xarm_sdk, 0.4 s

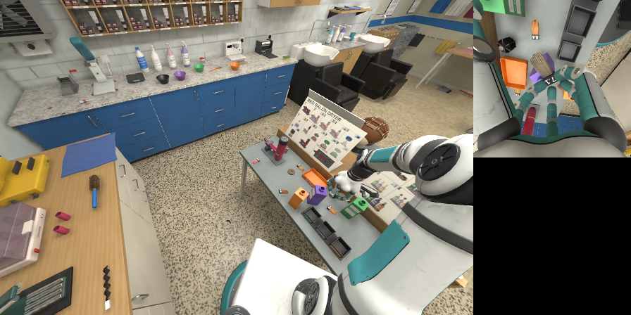R 531 -41 216, 0 0 -100, -25 97 0, 93, tips 0 -119 127, 16 -3 143, 13 18 147, -14 18 146, -18 -4 144. Base. Head 25 50. Camera -7 261 901, 59 25 -77, 42 -91 3
arm.set_servo_cartesian([531.0, -41.4, 215.7, -180.0, -0.1, -165.4])
arm.set_gripper_position(502)
arm.move_thumb(0.0, -118.6, 127.1)
arm.move_index(16.3, -2.9, 143.1)
arm.move_middle(13.3, 18.4, 146.6)
arm.move_ring(-13.6, 18.1, 146.3)
arm.move_little(-18.4, -3.7, 144.0)
base.move(0.0, 0.0, 0.0)
head.move(25.1, 50.0)

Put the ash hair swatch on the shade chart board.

arm.set_servo_cartesian([535.7, -54.8, 210.9, -180.8, -0.1, -165.5])
arm.set_gripper_position(500)
arm.move_thumb(0.0, -118.6, 127.4)
arm.move_index(3.3, -2.6, 136.1)
arm.move_middle(13.6, 18.5, 147.0)
arm.move_ring(-13.5, 17.8, 146.2)
arm.move_little(-5.5, -2.5, 137.3)
base.move(-50.4, -45.9, 0.0)
